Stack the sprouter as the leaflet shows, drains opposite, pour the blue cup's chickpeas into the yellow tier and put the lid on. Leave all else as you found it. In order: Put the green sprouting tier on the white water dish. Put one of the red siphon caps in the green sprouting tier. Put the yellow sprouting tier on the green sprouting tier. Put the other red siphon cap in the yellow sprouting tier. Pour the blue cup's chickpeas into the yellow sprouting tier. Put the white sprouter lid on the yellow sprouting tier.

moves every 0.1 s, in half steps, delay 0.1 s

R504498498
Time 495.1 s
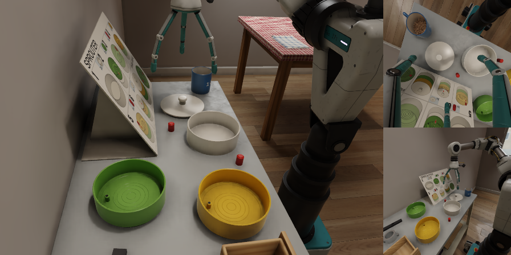C537 R495581436500600500508500400175t500404700i583548700m417548700e530499517

R499496485500498500500t500501501i498499501m502499501
R493492463500492500500t500512504i485491505m515491505
R484488434500486500500t500503500i498499500m502499500
R478484408500480500500t500508502i490495503m510495503
R472482391501476502500t500521503i473485504m527485504
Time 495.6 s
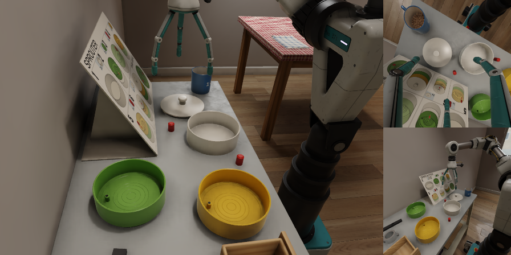C537 R493580428501600500513500401164t500410701i576544702m424544702e527499512

R471482381501474502500t500501500i498499500m502499500
R470480379500472500500t500508501i489494501m511494501
R470480379498472501500t500484496i521512494m478512494e466498392
R470480379498474501500t500489496m484509495e472500391
R470480379499474503500i516509495e473510389
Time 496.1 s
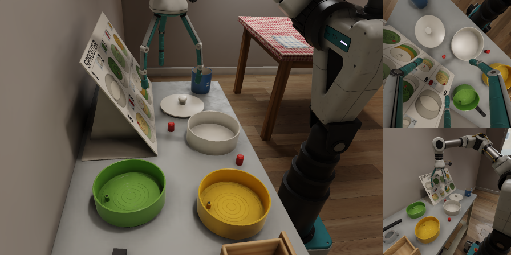C537 R486576402501600500533500406153t500414702i570541703m429541703e517497488

R470480379499474503500t500497499e476516387
R470480379498472501500e482520384
R470480379498472501500
R471478381499472503500
R471486381499474503500
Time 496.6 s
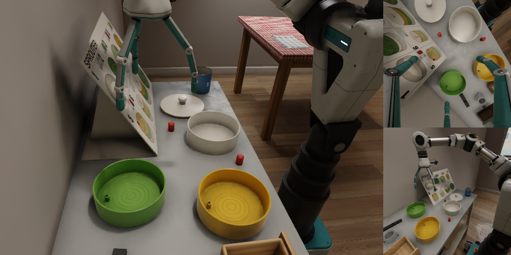C537 R479571375501600500553500415172t500408700i580546699m420546700e512500461

R471494381499474503500
R474522391498476501500
R476554405499480503500
R484586430499484503500
R490606456499490503500
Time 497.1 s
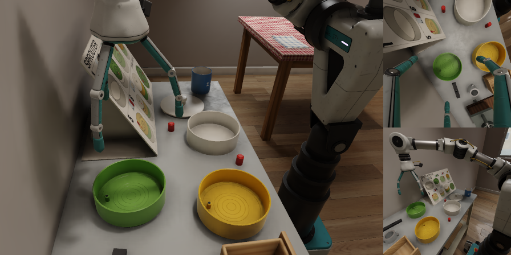C537 R472576351501600500567499426172t500408700i580546699m420546700e513510432

R496614478
R500614491
R503596496
R504570498
R503542501
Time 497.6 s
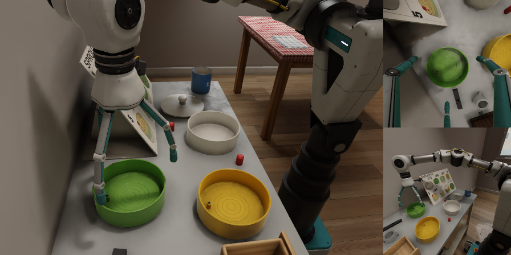C537 R471600347500600500570500428172t500408700i580546699m420546700e510523428

R503520501
R503506501
hold
R502500499
hold
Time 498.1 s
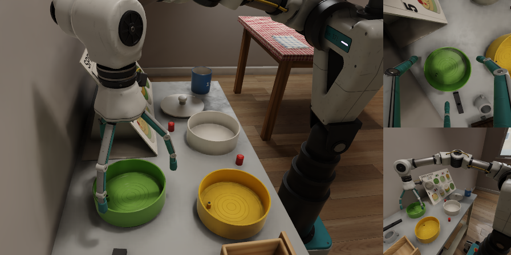C537 R471605347500600500570500428172t500408700i580546699m420546700e509525428

hold
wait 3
R504496500
R506496499
hold
hold
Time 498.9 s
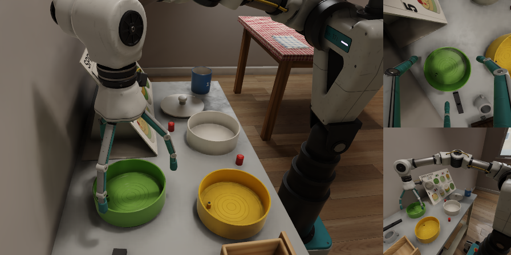C537 R471604347500600500570500428172t500408700i580546699m420546700e509525428

hold
R503512501t500503500i498498500m503498500
R504528500t500507502i490494503m510494503
R505546502t500501500i498499500m501499500
R503552501t500506501i492495502m508495502
R503548501t500498499i504502499m496502499
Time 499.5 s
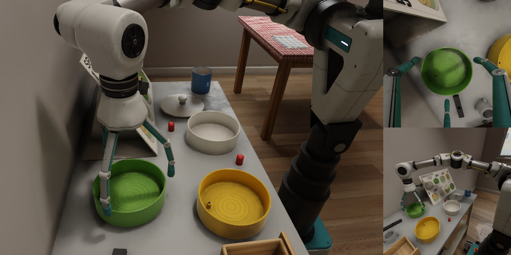C537 R472609347500600500570500428159t500413701i574542701m426543701e509527428

R503536501t500498499i504502499m497502499
R504522498m495503498
hold
hold
hold
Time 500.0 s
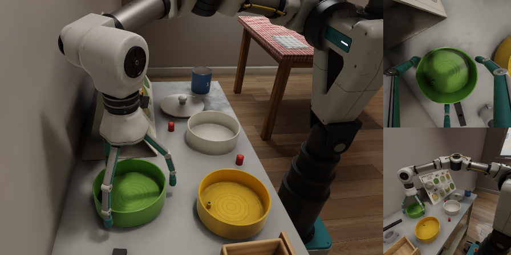C537 R472617347500600500570500428166t500411700i577544700m423544699e508531428

Rt500503500i498499500m503499500
Rt500508500i493496500m507496500
Rt500512500i490495500m510494500
Rt500511500i491495500m510494500
Rt500502501i498499501m503498501
Rt500507502i489493503m512493503
Rt500515502i479487503m522487503
Rt500519502i476486503m525485503
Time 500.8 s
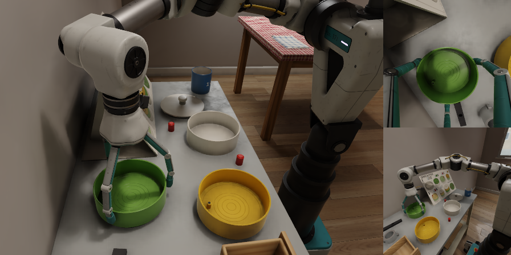C537 R472617347500600500570500428147t500420700i569540700m431540699e508531428

R503494501500498500500t500518502
R507478505500494500500t500517502
R516456515500488500500i476486502
R535440536500474500500e495448549
R557434557499460498500e490436576
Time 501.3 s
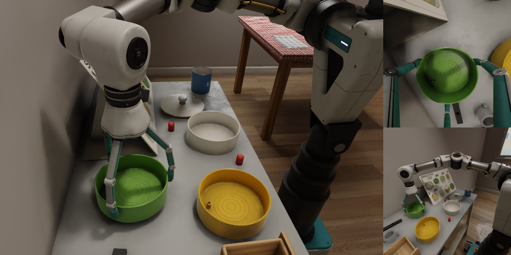C537 R473612348500600500573499432144t500422700i568540700m432540700e507528430

R574442575498446496500
R583452584498440496500
R587464589498436496500
R586470590498434496500
R586474590497434495500
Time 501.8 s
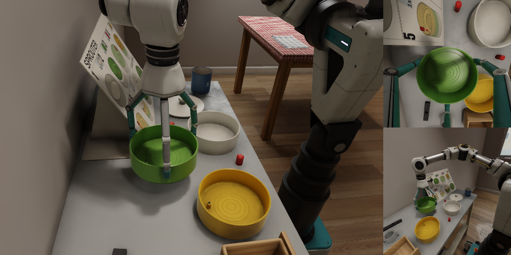C537 R490602366502600498595498468144t500422700i568540700m432540700e506515451

R587474587497434495500
R587474587498434496500
R587474587498434496500
R587476587496436497500
R587480587496436495500
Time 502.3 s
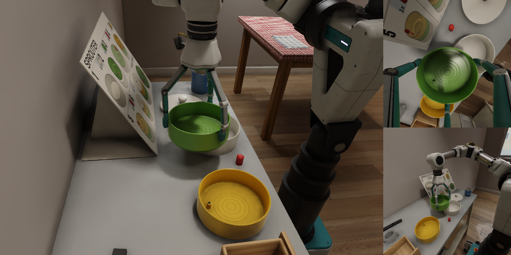C537 R509596386505600497598496520144t500422700i568540700m432540700e506512474

R582492582496438497500e512512585
R576506574496444497500e512514576
R554520552498460496500e507518550
R532526529499478498500e500522531
R513524509501490497500
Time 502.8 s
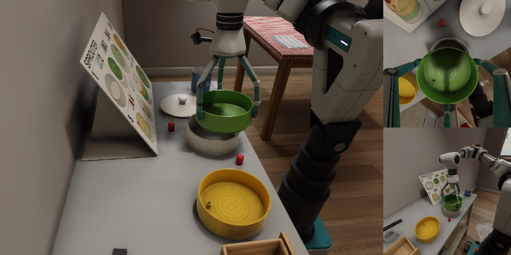C537 R525597402507600496582496557144t500422700i568540700m432540700e509514492

R505514502
R504504498
R504500498
hold
hold
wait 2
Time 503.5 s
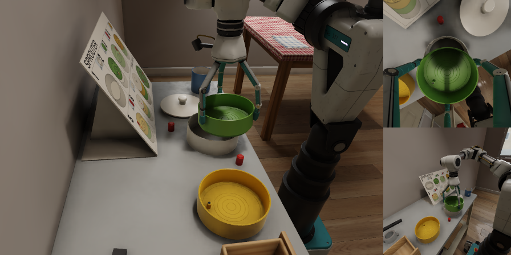C537 R526600403509600496580495560144t500422700i568540700m432540700e508516493

R492502502
R482506504
R477508507502500499500
R477508507
R483508506
R488508503
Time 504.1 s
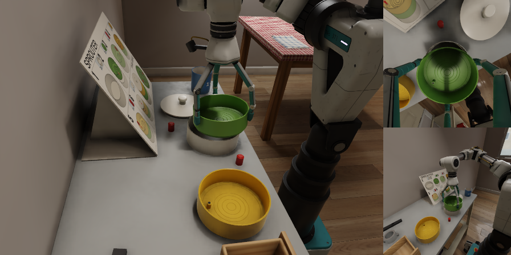C537 R522602405509600497580494560144t500422700i568540700m432540700e508518494

R492508502
R494506501
R494502501
R495500503
R495498503501500502500
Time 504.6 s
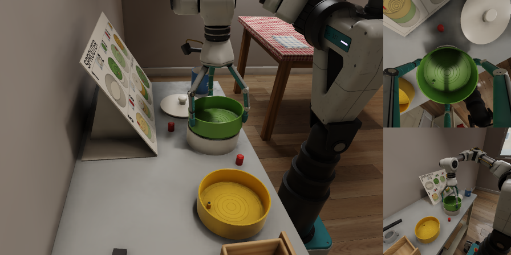C537 R519604406509600497580494560144t500422700i568540700m432540700e507520495

R496500502
R499502498503500505500
R503504496502500508500
R507506497503500510500
R507506497503500507500
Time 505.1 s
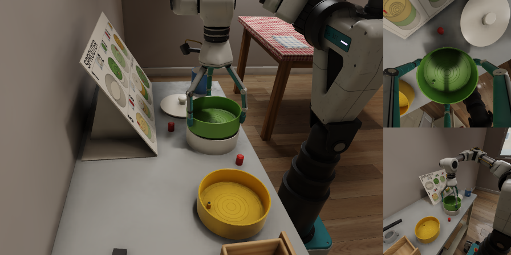C537 R518604406507600498580496560144t500422700i568540700m432540700e507519495

R507506497503500507500
R506506495503500507500
R507504497
hold
hold
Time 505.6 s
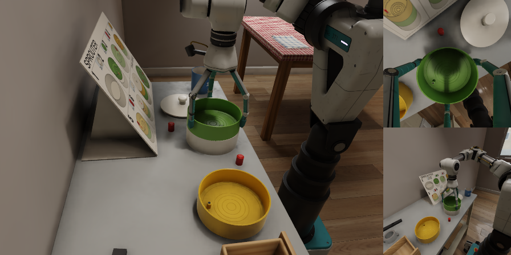C537 R519606406501600500580499559144t500422700i568540700m432540700e507517492

hold
R502498499
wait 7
Rt500512502i484490502m517490502
Rt500503501i495497501m505497501
Rt500499500i501500500m499500500
Rt500499500i501501500m499501500
Rt500499500i501501500m499501500
Rt500498500i502501500m498501500
Rt500493500i506503500m495503500
Rt500493500m495503500
Rm496502500
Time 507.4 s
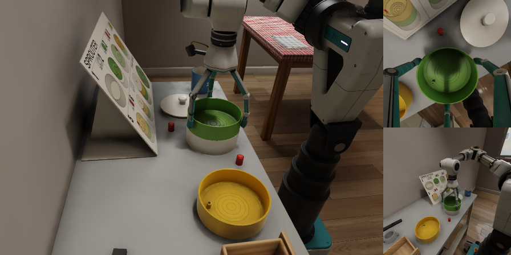C537 R519606406501600500580499559154t500417700i572542700m428542700e507517492

hold
R503492496t500499500
R503474496
R503454496
R504444498i501500500
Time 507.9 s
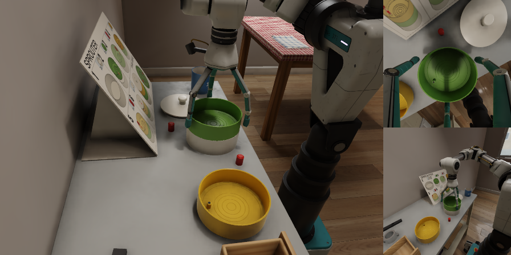C537 R519604406501600500580499559163t500411700i576544700m424544700e507517492

R504448498
R502466499
R502482499
hold
hold
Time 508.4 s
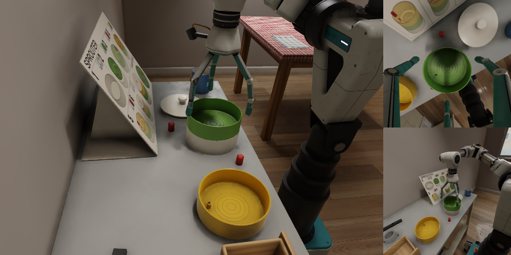C537 R519596406501600500580499559164t500411700i577544700m424544700e509513493

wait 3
R503500496
hold
hold
R501498497
hold
hold
R504494498i501501500
R504474498t500505500i496498500m504497500
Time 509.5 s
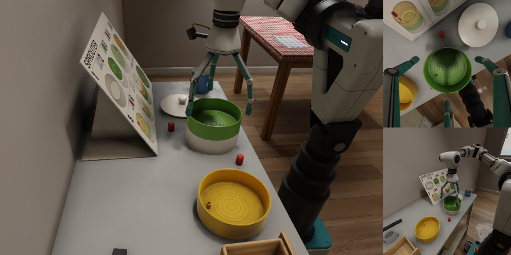C537 R519596406501600500580499559164t500411700i577544700m424544700e509513493

R502448499t500511500i491495500m509494500
R501416497t500511499i491495499m509495499
R502392499t500511499i492495499m509495499e527454509
R504376498t500511500i491495500m510495500
R506370499t500513500i490494500m511494500
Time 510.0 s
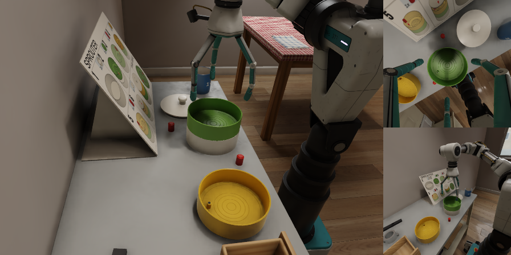C537 R519583406501600500580499559138t500425699i566538700m435538699e512507494

R514370502497496499500t500513500i490494500m511494500
R527378509492490497500t500512500i490494500m510494500
R550414520485482496500t500513500i490494500m511494500
R564456531477474493500t500512500i490494500m511494500e522520578
R552496535472470493500t500512500i490494500m510494500
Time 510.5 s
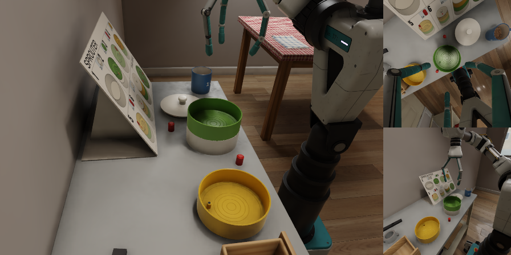C537 R523556407502600495577502564099t500446699i550529700m452528699e519499498

R522516536471470494500t500512500i490494500m510494500
R472526529471470494500t500512500i490494500m510494500
R425528525471472496500t500512500i489494500m510494500
R392526519474476497500t500512500i489494500m510494500
R378524515478480500500t500511500i489494500m510494500
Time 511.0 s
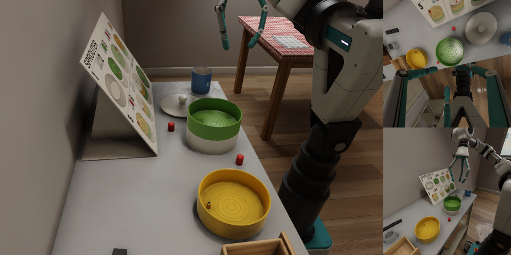C537 R524558413509596474561515578060t500467699i534519700m468519699e520514517

R376526511480482501500t500505500i489494500m509495500e493562523
R380534509481484502500t500503500i495497500m504497500
R395558509484486503500t500501500i499500500m500499500
R412584507487490504500t500506499i495497498m506497498
R440606505491492504500t500501500i498499500m502499500
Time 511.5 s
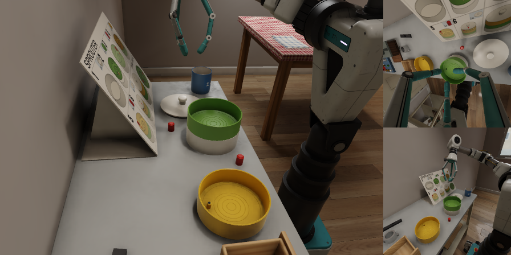C537 R497566416515591461549528582035t500477699i522513700m479512699e518529522

R461618503495496503500t500504499i494496499m506497499
R482624500t500497501i501500501m498501501e503562516
R495626498e505558515
R501624497e508552516
R504616498i501501500e509550514
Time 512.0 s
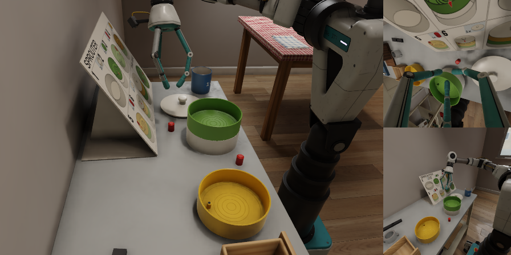C537 R488592416516589457546532583030t500478700i518510699m482511699e517543524

R501592497e507540510
R504566498
R503536496
R504516498
hold
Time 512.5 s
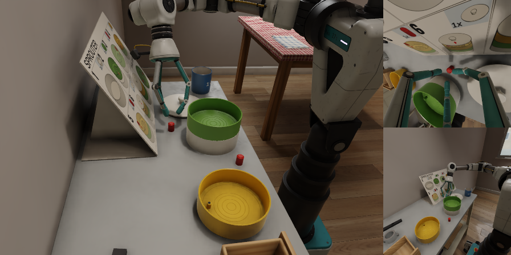C537 R488611416515589457546532583032t500478700i519511699m481511699e518551526

R502500499
hold
hold
hold
R505514491
R506530484
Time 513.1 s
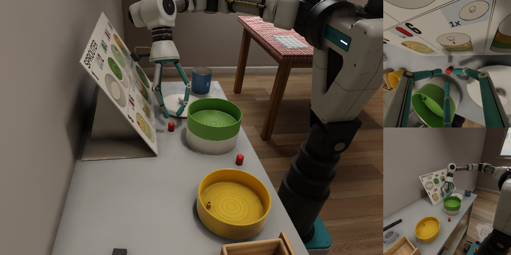C537 R488613416515589457546532583032t500478700i519511699m481511699e518551526

R507542483
R506540488
R504526494
hold
hold
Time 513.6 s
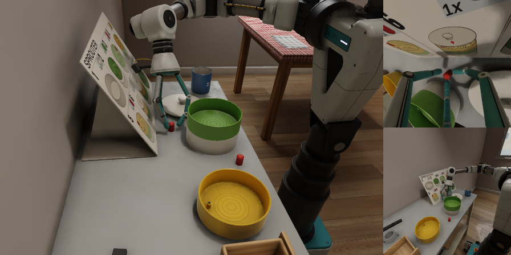C537 R488620414515589457546532583032t500478700i519511699m481511699e517555524

hold
Rt500503500i498499500m502499500
Rt500509500i493496500m507496500
Rt500513500i490494500m510494500
Rt500502500i498499500m501499500
Rt500505497i493496497m507496497
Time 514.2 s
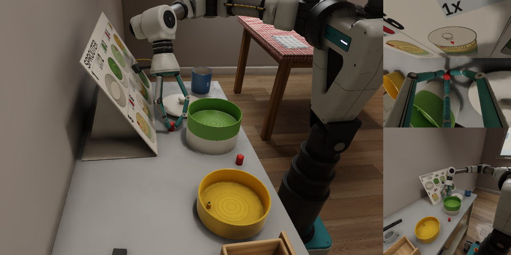C537 R488621414515589457546532583017t500486700i513508700m487508700e517555524

R502500499t500512494i485491493m516491493
Rt500518493i478487490m522487490
Ri479488491m521487491
R501494497t500515495
R503474496
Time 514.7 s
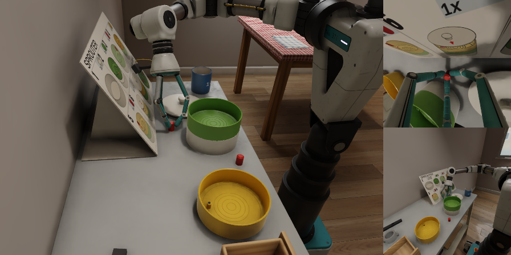C537 R488621414515589457546532583013t500488698i512507698m488507699e517555524

R503448496
R507414497
R512392492
R529382482504504500500e492442488
R549386468508506498500e488432479
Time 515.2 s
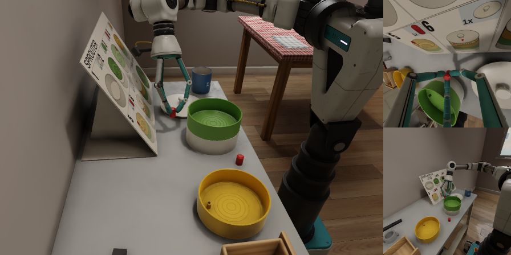C537 R489605413515589457546532583013t500488698i512507698m488507699e517550524

R572404452513510498500
R589424441515514499500
R604446434517516498500
R607466432517516498500
R600500436515516499500
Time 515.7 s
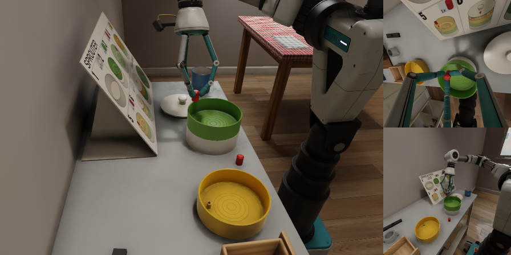C537 R507587403512593465554523581013t500488698i512507698m488507699e513534516

R585532446513514498500
R556548464e483496461
R529544482504504498500
R511530495i479490491
R504518498
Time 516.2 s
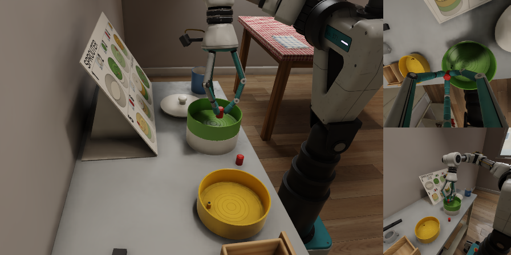C537 R520595394510595472561517578013t500488698i512507698m488507699e508528503

hold
hold
R502500499
Rt500514495m522487490
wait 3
R503502496498498501500
R503508496497498499500
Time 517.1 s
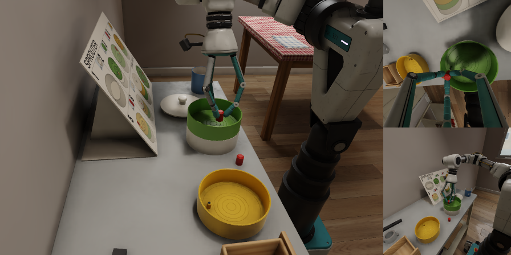C537 R520596394510595472561517578013t500488698i511507698m488507698e507530503

R501512497495496498500
R501512497495496498500
R501512497
R504512498497498499500
R504512498
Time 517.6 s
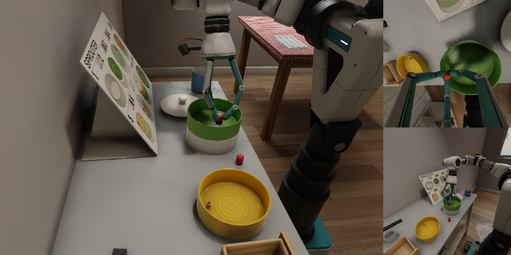C537 R520599394511594469559519578013t500488698i511507698m488507698e507533505

R504512498
R501512497
R501512497
R501512497
R504512498
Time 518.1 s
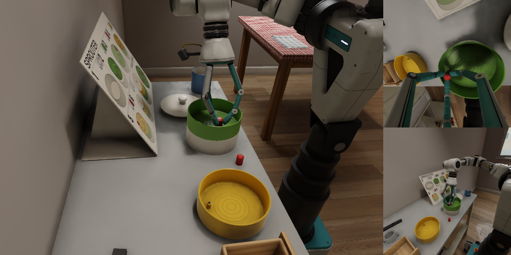C537 R520602394512594468559519579013t500488698i511507698m488507698e507535505

R504512498
R504512498500498500500
R501512497
R501512497
R501512497
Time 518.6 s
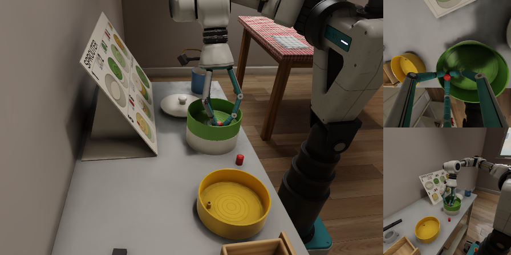C537 R521605394512594468558519579013t500488698i511507698m488507698e507537505

R504512498
R504510498t500513496
hold
hold
Ri481490492
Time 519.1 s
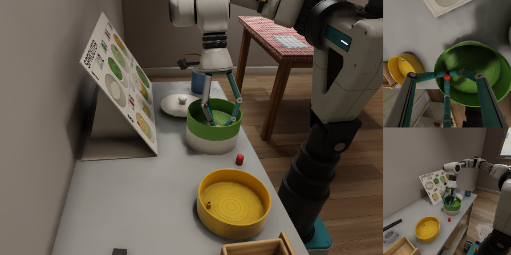C537 R520608394512594468558519579013t500488698i511507698m488507698e507538505

Rt500506498i491495497m511494496
Rt500499500i500501500m500500501
Ri501501500m499501500
Rt500499500i501501500m499501500
Rt500498500i502501500m499501499
Rt500497500i503502500m498501500
